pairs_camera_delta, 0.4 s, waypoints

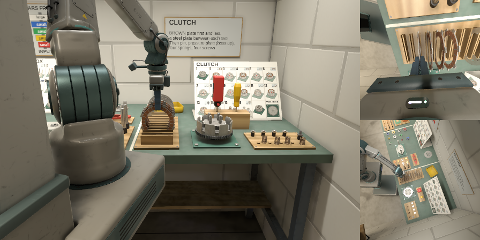R -82 -49 932, -1 95 31, -2 -31 95, 2. Base. Camera 1155, 1 -95 -31

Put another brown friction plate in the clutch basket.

position x=+0 y=-33 z=-11 grip=-2 | base forward=+0 left=+0 turn_left=+0.0
